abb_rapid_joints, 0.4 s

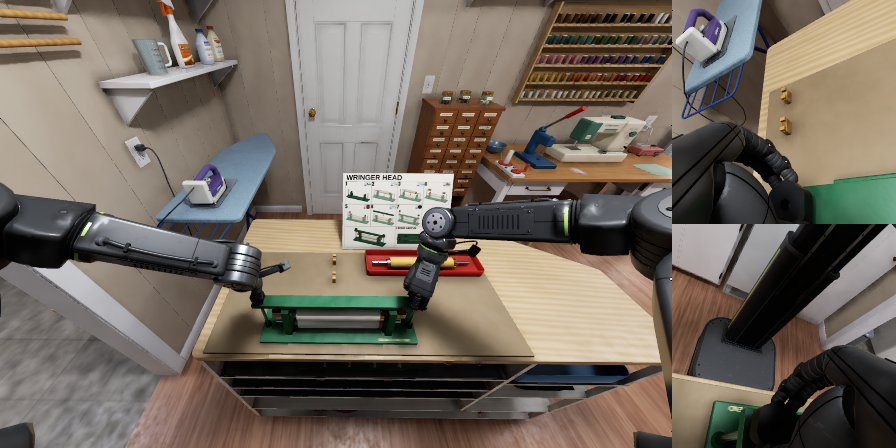R joints 107 40 -132 95 131 -69 -117, 446 -206 168, 13 -8 -99, -86 49 -16, 29, tips 13 16 104, 19 58 105, 5 57 104, -9 36 47, -18 35 43. L joints 113 42 -136 125 59 -68 121, 453 200 169, -14 -7 -99, -84 -51 15, 29, tips 11 -16 104, 19 -56 105, 5 -58 105, -9 -36 47, -19 -35 43. Torso joints 809. Base. Camera 139 1 669, 76 1 -65, 1 -100 0
T_ROB_R: MoveAbsJ [106.8,40.3,-131.5,94.5,131.1,-69.5,-116.7], vmax, fine, tool0;
T_ROB_R: g_MoveTo 29.3;
T_ROB_R: Set_thumb [12.9,15.7,104.3];
T_ROB_R: Set_index [18.9,58.2,104.8];
T_ROB_R: Set_middle [5.2,57.1,104.4];
T_ROB_R: Set_ring [-8.9,36.1,47.1];
T_ROB_R: Set_little [-18.3,35.1,42.8];
T_ROB_L: MoveAbsJ [112.8,41.9,-135.9,124.5,58.5,-68.3,121.5], vmax, fine, tool0;
T_ROB_L: g_MoveTo 28.7;
T_ROB_L: Set_thumb [11.5,-16.1,104.4];
T_ROB_L: Set_index [19.4,-56.4,104.8];
T_ROB_L: Set_middle [5.0,-58.3,105.3];
T_ROB_L: Set_ring [-8.9,-36.0,46.8];
T_ROB_L: Set_little [-18.5,-35.4,42.9];
Set_torso [809.1];
Set_base [0.0,0.0,0.0];

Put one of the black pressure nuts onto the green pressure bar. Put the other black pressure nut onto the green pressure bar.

T_ROB_R: MoveAbsJ [104.8,55.4,-126.4,105.9,119.3,-47.3,-61.3], vmax, fine, tool0;
T_ROB_R: g_MoveTo 14.6;
T_ROB_R: Set_thumb [15.1,33.5,100.3];
T_ROB_R: Set_index [18.0,50.2,103.0];
T_ROB_R: Set_middle [5.0,49.6,101.9];
T_ROB_R: Set_ring [-8.6,35.9,46.9];
T_ROB_R: Set_little [-17.7,34.3,43.4];
T_ROB_L: MoveAbsJ [104.8,59.1,-126.1,123.3,59.8,-45.7,50.8], vmax, fine, tool0;
T_ROB_L: g_MoveTo 13.8;
T_ROB_L: Set_thumb [12.8,-35.4,99.6];
T_ROB_L: Set_index [18.6,-49.6,103.2];
T_ROB_L: Set_middle [4.9,-49.1,102.4];
T_ROB_L: Set_ring [-9.1,-36.1,46.5];
T_ROB_L: Set_little [-18.1,-35.0,42.9];
Set_base [0.2,-0.1,0.0];
